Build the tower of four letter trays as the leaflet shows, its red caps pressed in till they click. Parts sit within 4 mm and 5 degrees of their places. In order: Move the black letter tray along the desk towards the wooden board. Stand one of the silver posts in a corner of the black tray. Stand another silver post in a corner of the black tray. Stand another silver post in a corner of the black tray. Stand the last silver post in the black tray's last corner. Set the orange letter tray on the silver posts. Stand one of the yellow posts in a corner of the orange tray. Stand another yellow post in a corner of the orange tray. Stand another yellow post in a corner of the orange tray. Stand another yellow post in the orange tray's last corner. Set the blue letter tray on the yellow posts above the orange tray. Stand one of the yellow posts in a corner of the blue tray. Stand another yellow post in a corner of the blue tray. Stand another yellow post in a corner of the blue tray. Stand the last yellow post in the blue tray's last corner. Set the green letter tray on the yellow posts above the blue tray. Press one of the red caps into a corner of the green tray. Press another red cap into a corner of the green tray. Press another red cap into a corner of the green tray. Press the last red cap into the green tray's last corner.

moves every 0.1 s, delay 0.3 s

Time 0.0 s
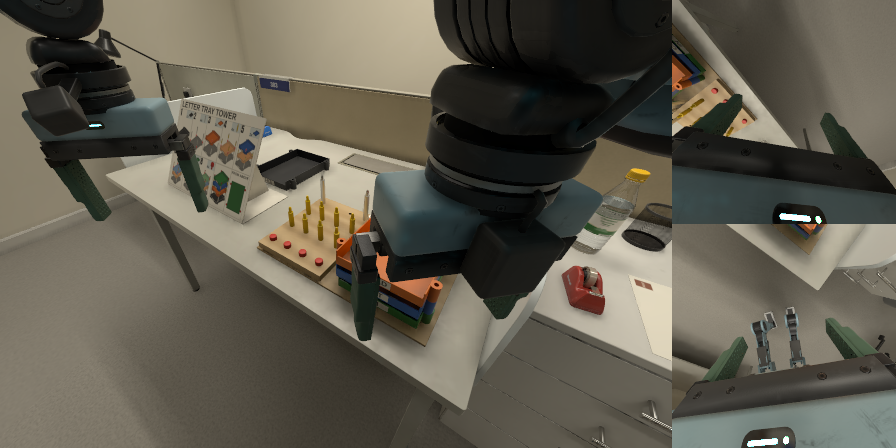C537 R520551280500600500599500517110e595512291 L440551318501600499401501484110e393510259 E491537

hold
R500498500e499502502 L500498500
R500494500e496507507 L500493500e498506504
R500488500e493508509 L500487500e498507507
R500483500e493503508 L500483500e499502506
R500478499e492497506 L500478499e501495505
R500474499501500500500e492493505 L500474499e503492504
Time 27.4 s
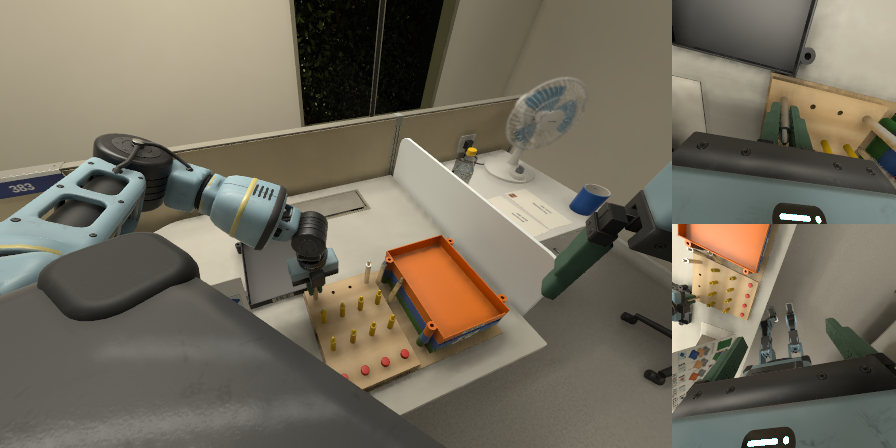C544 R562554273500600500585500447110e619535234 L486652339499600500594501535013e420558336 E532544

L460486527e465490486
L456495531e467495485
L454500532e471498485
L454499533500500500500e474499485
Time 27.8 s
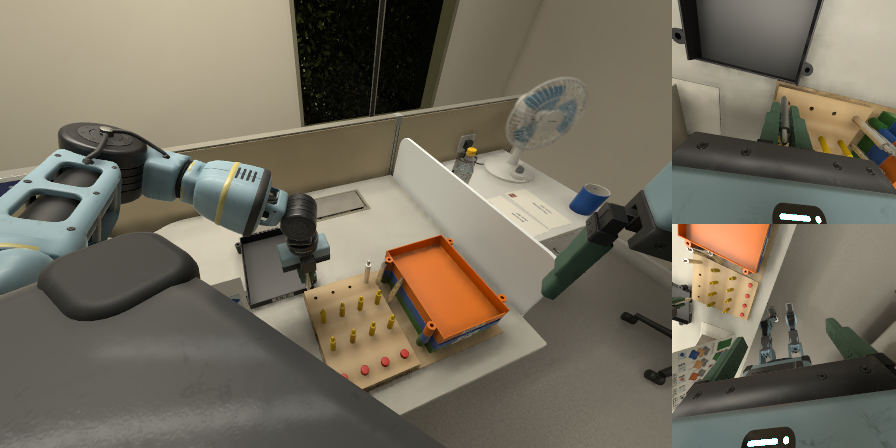C544 R562554273500600500585500447110e619535234 L479642344500600500594500535013e411552333 E532544

L454499533e478499486
L454501532e483500489
L454500533500500500500e487500491
L454500533e490501492
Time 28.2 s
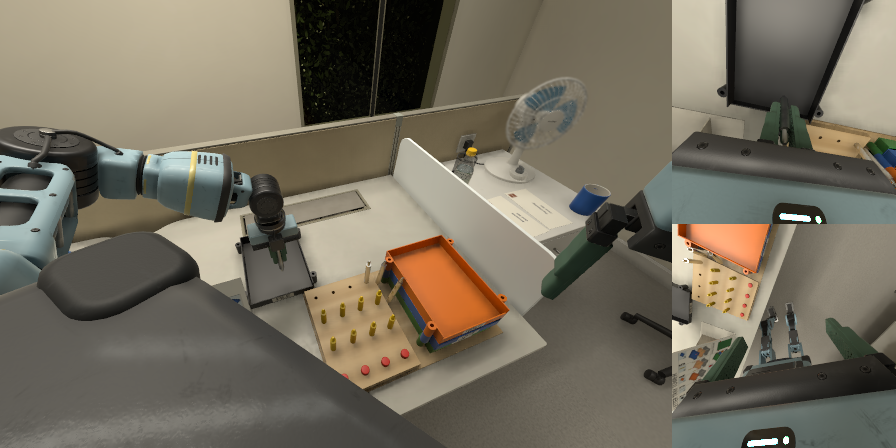C544 R562554273500600500585500447110e619535234 L459641358500600500594500535013e398551327 E532544

L454500532e494500495
L455501531
L462501526
L472499521
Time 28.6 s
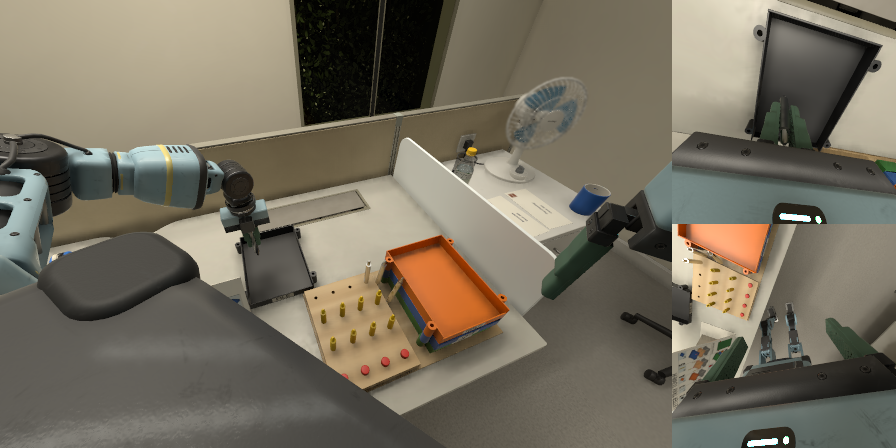C544 R562554274500600500585500447110e619535234 L439641373501600500594500535013e392551322 E532544

L484499512
hold
hold
hold
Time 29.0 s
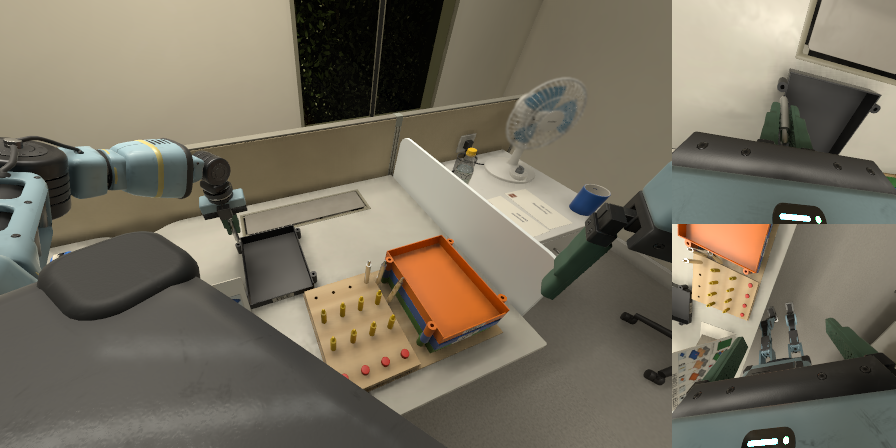C544 R562555274500600500585500447110e619535234 L424641383500600500594500535013e392552322 E532544

hold
hold
L501511500499500499500
L502520499
L502523500
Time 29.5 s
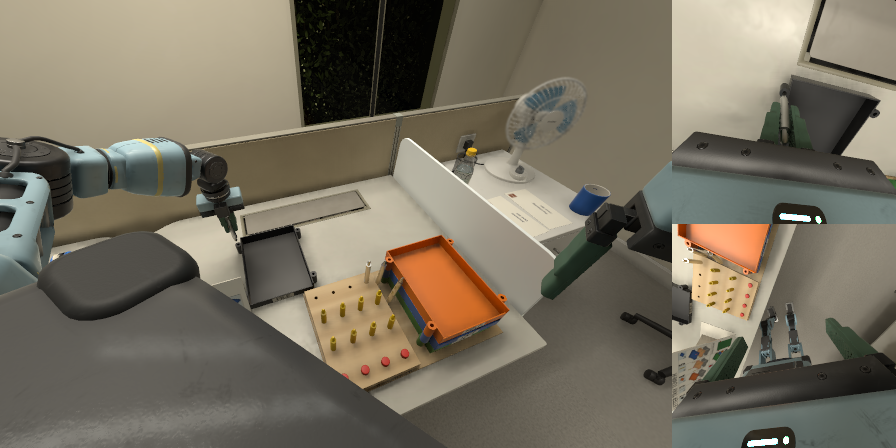C544 R562555274500600500585500447110e619535234 L421641385500600500594500535013e392552323 E532544

L501519500
L501513499
L501505499499500499500
hold
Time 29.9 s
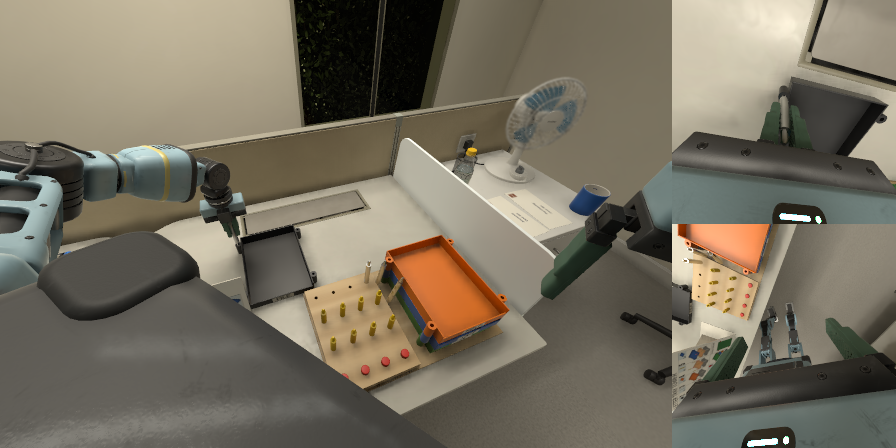C544 R562555274500600500585500447110e619535234 L421648385501600500594500535013e395555324 E532544

hold
L501496499
L501487499
L501479500
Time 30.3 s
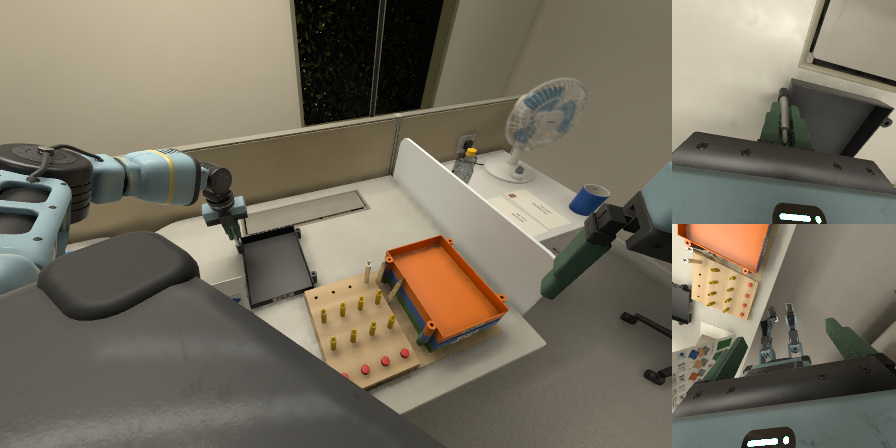C544 R562555274500600500585500447110e619535235 L421650386500600500594500535013e396556325 E532544

L500478499
L499486499e496492498
L500496500
hold
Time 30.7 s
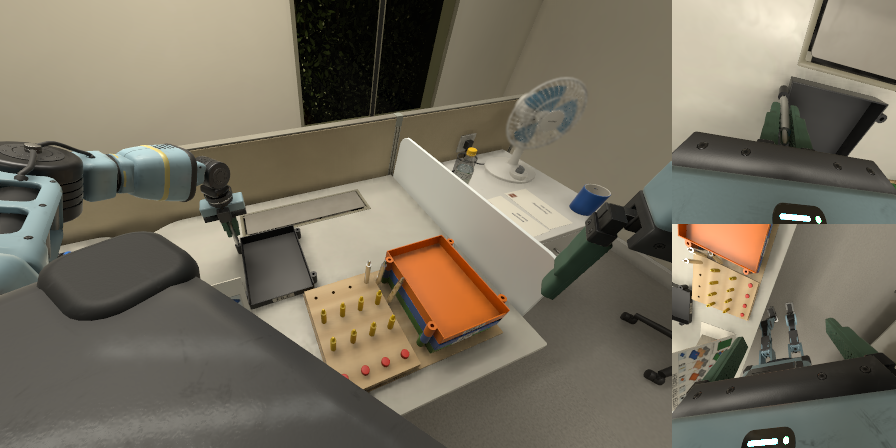C544 R562554273500600500585500447110e619535234 L422645385501600499594500535013e394554323 E532544

hold
L499509500
L500519500
L500522500
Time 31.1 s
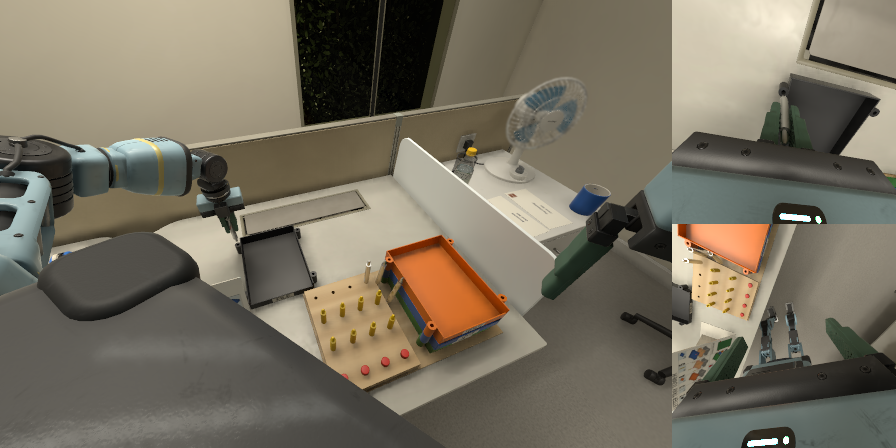C544 R562554273500600500585500447110e619535234 L421641385501600499594499535013e393552323 E532544

L500518501
L500512500
hold
hold
